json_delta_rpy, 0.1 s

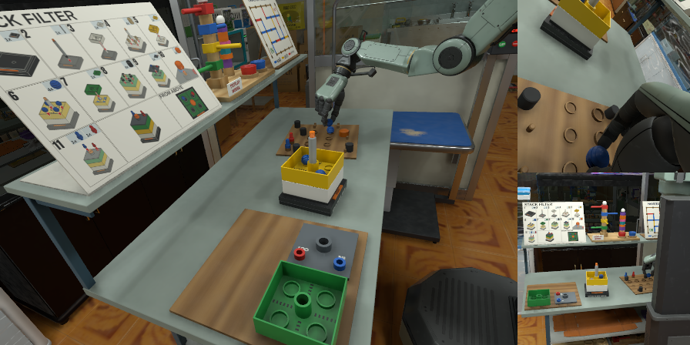R 665 -85 88, 13 -2 -99, 31 95 2, 14, tips 20 32 149, 21 78 150, 8 53 77, -13 50 69. Base. Camera 316 914 494, 50 -70 -50, -85 -52 -12

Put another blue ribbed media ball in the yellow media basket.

{"arm": {"position": {"x": -0.4, "y": 1.7, "z": 19.2}, "rotation": {"roll": -0.3, "pitch": -2.7, "yaw": 0.2}, "grip": 0.00, "ring": {"ring_x": -0.5, "ring_y": 1.5, "ring_z": -0.7}}}
